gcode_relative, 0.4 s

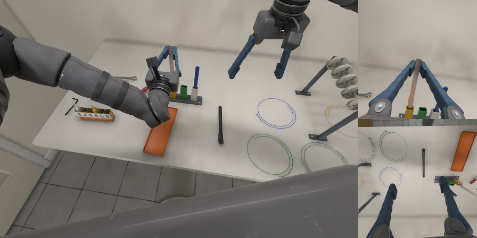R 419 -305 280, 0 0 -100, 19 98 0, 124. L 602 -80 257, 94 -34 8, -34 -94 0, 8. Camera 89 -13 613, 54 -10 -84, -18 -98 0

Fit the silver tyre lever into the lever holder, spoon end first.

T2 G91 G1 X-2.0 Y0.1 Z-33.7 A0.0 B0.0 C0.0 S0.0
